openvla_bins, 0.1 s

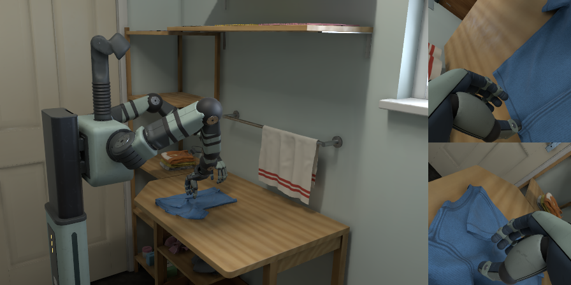R -94 216 1731, -5 95 30, -55 -28 79, 29, tips 12 19 105, 18 60 105, 4 61 105, -11 61 102. L 7 172 1929, -10 94 34, -68 -31 67, 30, tips 12 -18 105, 18 -60 106, 3 -61 105, -11 -61 102. Base. Camera 726, 1 -97 -25

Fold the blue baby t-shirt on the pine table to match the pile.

136 127 123 126 130 128 92 128 128 128 128 128 128 128 128 128 128 128 128 121 125 129 125 122 124 94 128 128 128 128 128 128 128 128 128 128 128 128 128 128 128
